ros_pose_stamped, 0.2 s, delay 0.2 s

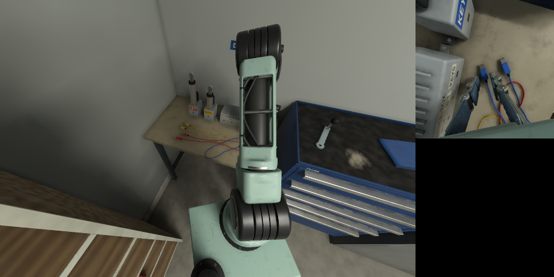R 491 -224 39, -1 -9 -100, -100 3 1, 28. Camera -7 120 713, 60 -12 -79, -20 -98 0
pose: {position: {x: 0.4909, y: -0.2241, z: 0.0386}, orientation: {x: 0.696, y: -0.717, z: 0.029, w: 0.036}}
gripper: {position: 0.0276}

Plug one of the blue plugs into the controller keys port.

pose: {position: {x: 0.4900, y: -0.2286, z: 0.0290}, orientation: {x: 0.696, y: -0.717, z: 0.030, w: 0.036}}
